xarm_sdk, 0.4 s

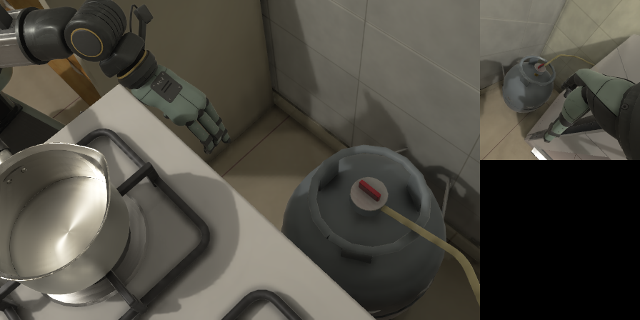R 612 227 685, 0 0 -100, 100 0 0, 92, tips 15 -12 123, 19 106 124, 4 84 123, -13 90 122. Camera 1007 -76 1411, -35 34 -87, 84 52 -14
arm.set_servo_cartesian([612.4, 227.0, 684.6, 180.0, 0.1, 90.0])
arm.set_gripper_position(813)
arm.move_thumb(15.0, -12.0, 123.1)
arm.move_index(19.2, 105.5, 124.2)
arm.move_middle(3.7, 84.1, 122.7)
arm.move_ring(-12.7, 90.2, 122.4)

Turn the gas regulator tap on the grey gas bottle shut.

arm.set_servo_cartesian([612.7, 226.6, 684.0, 180.0, 0.1, 90.0])
arm.set_gripper_position(635)
arm.move_index(15.7, 105.6, 124.2)
arm.move_middle(5.7, 43.1, 78.7)
arm.move_ring(-9.8, 39.1, 69.8)
